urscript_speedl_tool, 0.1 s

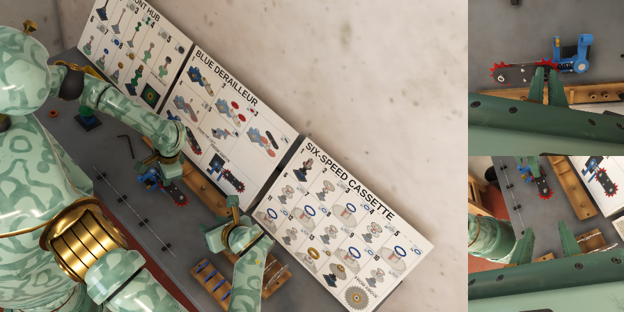R 105 1144 621, -37 71 60, 85 -1 52, 38. L -19 1242 805, 0 100 0, -43 0 90, 9. Base. Camera 1314, 12 80 59, 99 -14 0

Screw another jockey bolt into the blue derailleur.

speedl(in_tool([0.000, 0.000, 0.000, 0.00, 0.00, 0.00]), a=5) # right
rq_move(166) # right
speedl(in_tool([0.000, 0.000, 0.000, 0.00, -0.01, 2.27]), a=5) # left
rq_move(254) # left
set_base([0.000, 0.000, 0.00])
